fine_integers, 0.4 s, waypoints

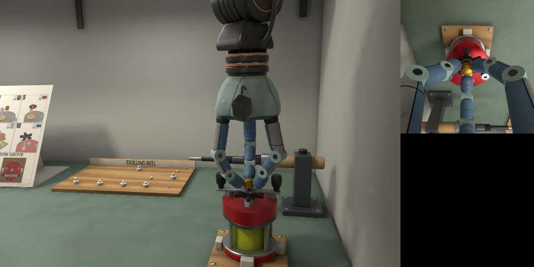R 416 -209 146, 1 -1 -100, 24 97 -1, 17, tips 0 -18 146, 14 8 147, -14 8 146. Base. Camera -31 -373 309, 86 47 -20, 47 -88 -3
41612,-20928,14594,3754,31110,-126,1727,0,-1760,14628,1425,762,14654,-1426,758,14645,0,0,0

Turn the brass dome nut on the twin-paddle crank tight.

41624,-20913,15254,3210,31169,-122,1718,0,-1674,14602,1379,727,14633,-1430,729,14636,-2,-2,0
